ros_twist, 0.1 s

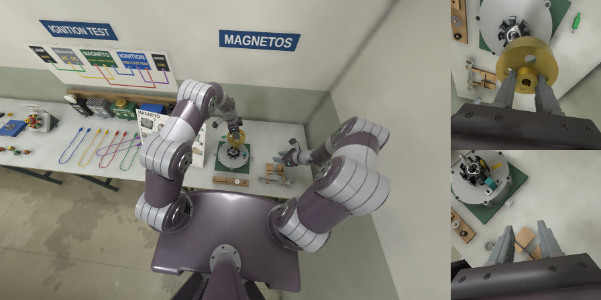R 429 -244 933, 39 48 -79, 77 -64 -1, 40. L 510 -1 1004, 4 -26 -96, 98 18 0, 35. Base. Camera 11 6 1688, 49 6 -87, 11 -99 0

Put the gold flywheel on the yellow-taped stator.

right_twist: {linear: {x: 0.000, y: 0.000, z: 0.000}, angular: {x: 0.00, y: 0.00, z: 0.00}}
right_gripper: {position: 0.040}
left_twist: {linear: {x: -0.053, y: 0.004, z: -0.019}, angular: {x: -0.01, y: -0.02, z: -1.14}}
left_gripper: {position: 0.000}
cmd_vel: {linear: {x: 0.000, y: 0.000}, angular: {z: 0.00}}
